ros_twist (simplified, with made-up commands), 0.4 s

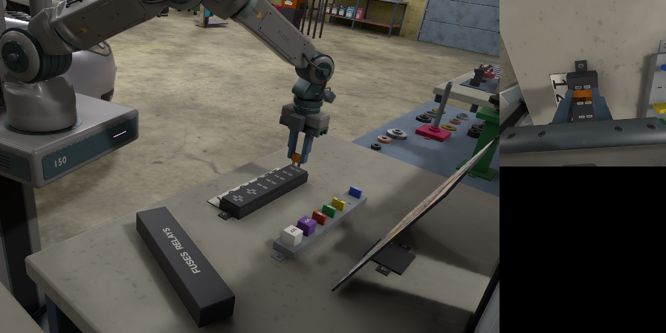R 613 261 70, 0 -1 -100, 96 -29 0, 28. Camera 826 -680 493, -30 85 -44, 91 39 12

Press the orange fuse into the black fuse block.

twist: {linear: {x: 0.001, y: 0.000, z: -0.035}, angular: {x: 0.00, y: 0.00, z: 0.00}}
gripper: {position: 0.000}
